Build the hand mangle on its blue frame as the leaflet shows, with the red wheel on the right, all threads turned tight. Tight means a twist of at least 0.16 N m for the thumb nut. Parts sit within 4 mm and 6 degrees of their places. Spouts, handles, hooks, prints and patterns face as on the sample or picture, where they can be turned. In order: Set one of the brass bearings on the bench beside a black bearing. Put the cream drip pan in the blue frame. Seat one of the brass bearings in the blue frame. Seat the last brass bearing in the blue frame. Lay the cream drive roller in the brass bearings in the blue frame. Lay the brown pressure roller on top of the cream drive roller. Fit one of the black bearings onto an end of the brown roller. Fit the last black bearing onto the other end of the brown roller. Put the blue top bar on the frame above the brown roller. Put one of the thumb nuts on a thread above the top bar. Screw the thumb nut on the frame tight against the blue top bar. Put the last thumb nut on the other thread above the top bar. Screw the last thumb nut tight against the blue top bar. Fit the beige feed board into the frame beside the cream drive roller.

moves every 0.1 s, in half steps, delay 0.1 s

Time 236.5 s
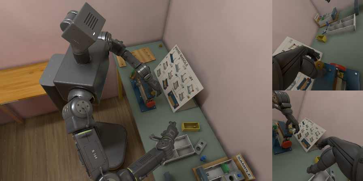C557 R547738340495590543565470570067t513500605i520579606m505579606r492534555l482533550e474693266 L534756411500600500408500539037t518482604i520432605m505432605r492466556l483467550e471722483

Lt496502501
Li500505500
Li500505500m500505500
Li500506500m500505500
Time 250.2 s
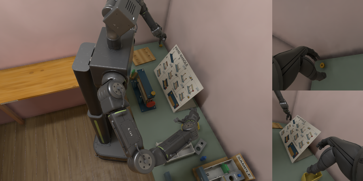C557 R579738362495590543565471570067t513500605i520579606m505579606r492534555l482533550e506692287 L562767553503600504435505424047t513490605i520431605m505431605r492466555l482467550e499665532

hold
L500504506500498500500t500503500i500498500m500497500
L499510515502494499500t500504500i500497500m500496500
L502520529502488499500
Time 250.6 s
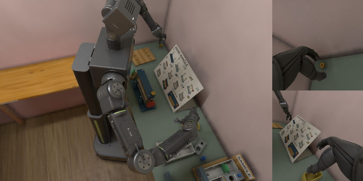C557 R579738362495590543565471570067t513500605i520579606m505579606r492534555l482533550e506693287 L562767553503600504436505424047t513490605i520431605m505431605r492466555l482467550e499666532

L506530543500482500500
L509544558498476501500
L511556569496474501500
L511564569496474501500
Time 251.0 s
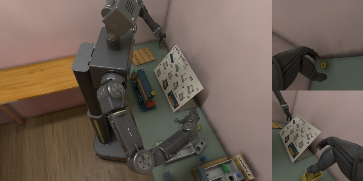C557 R579738362495590543565470570067t513500605i520579606m505579606r492534555l482533550e506692287 L563771558502600504441505420053t513494605i520428605m505428605r492466555l482467550e500672531

L511566562494476502500
L507560547496482501500
L505550530496486501500
L502538516
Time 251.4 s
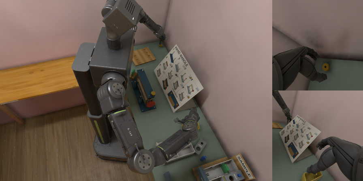C557 R579738362495590542565471570067t513500605i520579606m505579606r492534555l482533550e506692287 L565781569501600501452501412054t513494605i520428605m505427605r492466555l482467550e503687528

L501528508
L499516503
hold
hold
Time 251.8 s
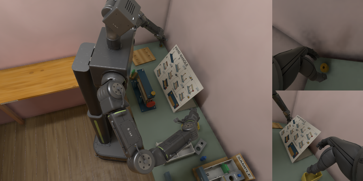C557 R579738362495590543565471570067t513500605i520579606m505579606r492534555l482533550e506692287 L566788572500600500457500410054t513494605i520428605m505427605r492466555l482467550e506694524

hold
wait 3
L499496496
hold
hold
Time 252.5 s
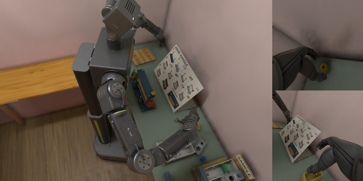C557 R579738362495590543565471570067t513500605i520579606m505579606r492534555l482533550e506693287 L566788572500600500457500410054t513494605i520428605m505427605r492466555l482467550e506694524

hold
L497510499t500497500i500503500m500503500
L497524499t500495500i500505500m500505500
L499534496m500505500
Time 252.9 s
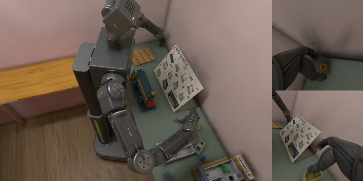C557 R579738362495590543565471570067t513500605i520579606m505579606r492534555l482533550e506692287 L566789572500600500457500410051t513493605i520429605m505429605r492466555l482467550e506695524

L499536498t500495500i500505500m500505500
L499526496t500496500i500505500m500505500
Lt500496500i500505500m500505500
Lt500496500i500505500m500505500
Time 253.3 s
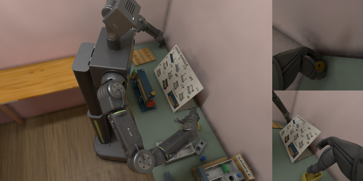C557 R579738362495590543565471570067t513500605i520579606m505579606r492534555l482533550e506693287 L566794572500600500457500410041t513488605i520435605m505434605r492466555l482467550e508700521

L497500499t500496500i500505500m500505500
Lt500496500i500505500m500505500
Lt500496500i500505500m500505500
Lt500495500i500505500m500505500
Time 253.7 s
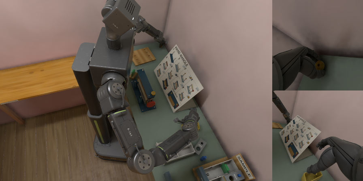C557 R579738362495590543565471570067t513500605i520579606m505579606r492534555l482533550e506692287 L566795572500600500457500410029t513483605i520441605m505441605r492466555l482467550e508701520

Lt500495500i500505500m500505500
Lt499500500i500503500m500501500
Lt500494499i500502499m500502499
Lt501488497i499504498m500504498r500500498l500500498
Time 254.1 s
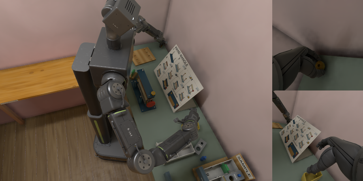C557 R579738362495590543565471570067t513500605i520579606m505579606r492534555l482533550e506692287 L566795572500600500457500410025t513482605i520445606m505444606r492466555l482467550e508701520

Lt502483495i499506498m500507497l501500498
Li499507498r500500498
Lt501485496i499509498m500508497r500500498l501499498
Lr500500498
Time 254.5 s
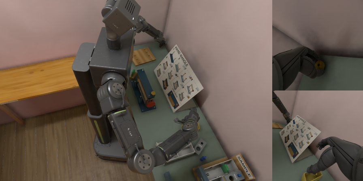C557 R579738362495590543565471570067t513500605i520579606m505579606r492534555l482533550e506693287 L566795572500600500457500410022t513479604i520444605m505444605r492466553l483467548e508701520

Lr500500498l500500498
Lr500500498l500500498
hold
Lr500500498l500500498
Le495508498
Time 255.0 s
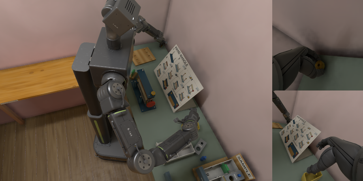C557 R579738362495590543565471570067t513500605i520579606m505579606r492534555l482533550e506692287 L566795572500600500457500410022t513479604i520445605m505444605r492466550l482467545e508701520

Lr500500498l500499498e487518494
Le479526491
Le478532487
Lt502485496r499499499l500499499e478536483
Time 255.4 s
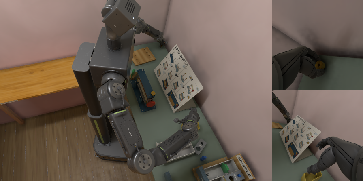C557 R579738362495590543565471570067t513500605i520579606m505579606r492534555l482533550e506692287 L566795572500600500456500410022t513479604i520445605m505444605r492466548l482466543e507703520

Le480540480
Le482542475
Le485544472
L496496501r500499499e488544468
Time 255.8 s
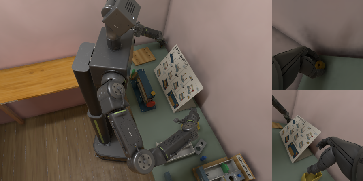C557 R579738362495590543565471570067t513500605i520579606m505579606r492534555l482533550e506692287 L566795571500600500456500410022t513479604i520445605m505445605r491465548l482465543e503709517

Le493544464
Le500544461
L496498500502500499500e505544457
Le513542455
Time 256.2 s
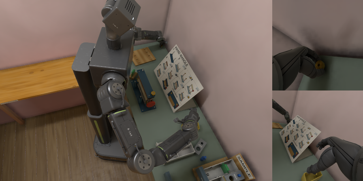C557 R579738362495590543565471570067t513500605i520579606m505579606r492534555l482533550e506693287 L566795572500600500456500410022t513479604i520445605m505445605r491464547l482465542e501716512

Le519538454
hold
hold
hold
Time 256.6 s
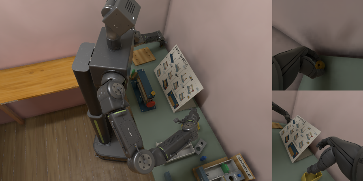C557 R579738362495590543565471570067t513500605i520579606m505579606r492534555l482533550e506692287 L566795572500600500456500410022t513479604i520445605m505445605r491464547l482465542e503722505

hold
hold
hold
L497490499
L497482499e494506496
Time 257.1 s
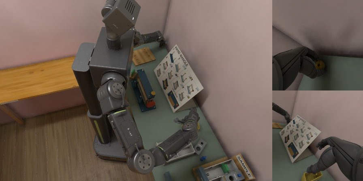C557 R579738362495590543565471570067t513500605i520579606m505579606r492534555l482533550e506692287 L566795572500600500456500410022t513479604i520445605m505445605r491464547l482465542e504722504

L498470494500502500500e481510496
L501458485500504500500
L503444469502512499500
L506434448501518497500
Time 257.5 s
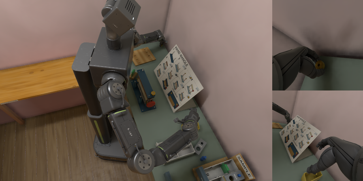C557 R579738362495590543565471570067t513500605i520579606m505579606r492534555l482533550e506693287 L566791571500600500455500410022t513479604i520445605m505445605r491464547l482465542e501723504

L511430423501528497500
L515428400501536497500
L521430381503544497500
L523432369503550497500
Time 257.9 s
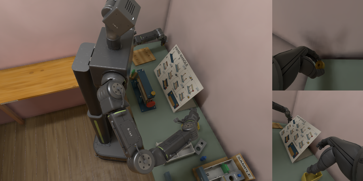C557 R579738362495590543565471570067t513500605i520579606m505579606r492534555l482533550e506693287 L568781561501600502444502417022t513479604i520445605m505445605r491464547l482465542e490726502

L523434365503552497500
L522436367502550495500
L519444381500546496500
L517452399500538496500
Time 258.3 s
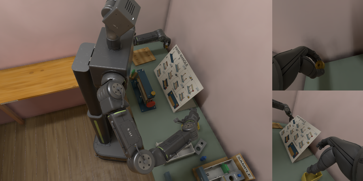C557 R579738362495590543565470570067t513500605i520579606m505579606r492534555l482533550e506693287 L572770541503600504424505435022t513479604i520445605m505445605r491464547l482465542e481727500

L512464425501530497500
L507474446499522498500
L505486468
hold
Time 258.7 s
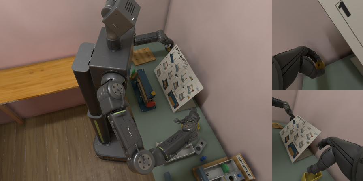C557 R579738362495590543565470570067t513500605i520579606m505579606r492534555l482533550e506693287 L574764527506600504414507450022t513479604i520445605m505445605r491464547l482465542e477727501

L500496494500502500500
hold
hold
hold
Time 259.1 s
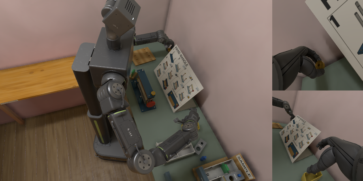C557 R579738362495590543565470570067t513500605i520579606m505579606r492534555l482533550e506693287 L575763525506600503413507452022t513479604i520445605m505445605r491464547l482465542e477727501

hold
B495498503
B485494507
B475489512
B466485517
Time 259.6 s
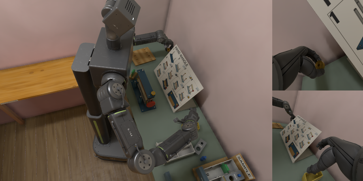C557 R579739362494590543564471571067t513500605i520579606m505579606r492534555l482533550e504692287 L573764526505600503413506451022t513479604i520445605m505445605r491464547l482465542e473727500

Lt500485497 B457481521
B450478525
B446476527
B443475529
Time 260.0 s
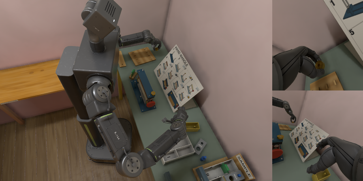C557 R560738364492590542559470575067t513500605i520579606m505579606r492534555l482533550e493692283 L544763526506600504416507446022t513480605i520445605m505445605r491464547l482465542e448727494

B441474530
B441474530
B443475528
B447477526
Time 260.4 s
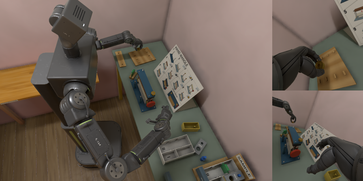C557 R537738364488590541552471580067t513500605i520579606m505579606r492534555l482533550e477693278 L506763524505600504422507438022t512480605i520445605m505445605r491464547l482465542e414727484

B453479524
Lt502485496m499507498 B460482520
B468486516
B477490511
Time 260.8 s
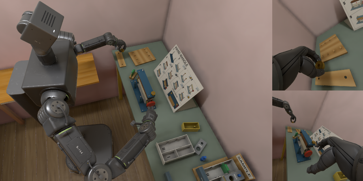C557 R517738362485590540546470584067t513500605i520579606m505579606r492534555l482533550e465693272 L475763519505600505426507433022t512480605i520445605m505445605r491464547l482465542e386727473

B488495506
hold
hold
hold
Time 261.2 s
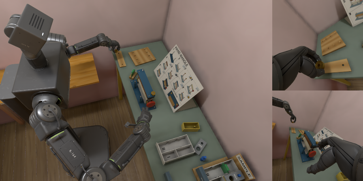C557 R511738361484590540544470585067t513500605i520579606m505579606r492534555l482533550e461693271 L465763517505600505428507431022t513480605i520445605m505445605r491464547l482465542e378727470

hold
hold
hold
hold
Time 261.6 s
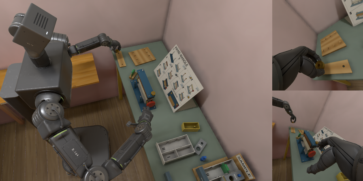C557 R513738362484590540544471585067t513500605i520579606m505579606r492534555l482533550e461693270 L467763518505600505428507431022t513480605i520445605m505445605r491464547l482465542e378727470

hold
hold
hold
hold
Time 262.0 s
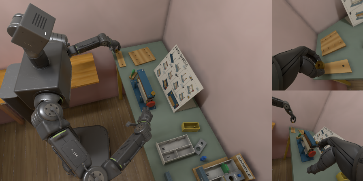C557 R512738361484590540544471585067t513500605i520579606m505579606r492534555l482533550e461693271 L466763518505600505428507431022t513480605i520445605m505445605r491464547l482465542e378727470

hold
L503496490501502497500
L514494482504504494500
L528488466509510490500
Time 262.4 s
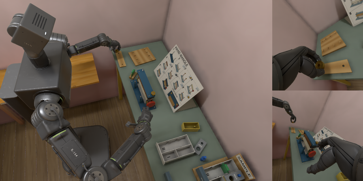C557 R512738361484590540544470585067t513500605i520579606m505579606r492534555l482533550e461693270 L466763518505600505428507431022t513480605i520445605m505445605r491464547l482465542e378727470

L544484451511514485500
L559478430516520479500
L573474417517524477500
L585468403517526477500
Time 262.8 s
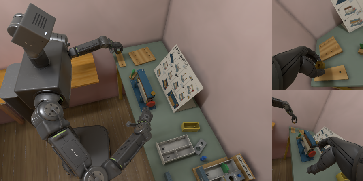C557 R512738362484590540544471585067t513500605i520579606m505579606r492534555l482533550e461693271 L471762513511599509425514436022t513480605i520445605m505445605r491464547l482465542e379729466

L593468396514528480500
L597466395510530486500
L599466396504532494500
L598466398498532505500
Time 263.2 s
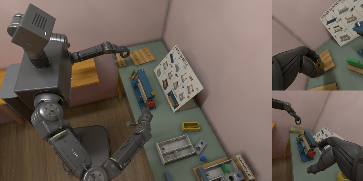C557 R512738361484590540544470585067t513500605i520579606m505579606r492534555l482533550e461693271 L488756496525596515418529450022t513480605i520445605m505445605r491464547l482465542e385733462

L597466401493530515500
L596466404490530525500
L591468408488528530500
L582474417489526532500
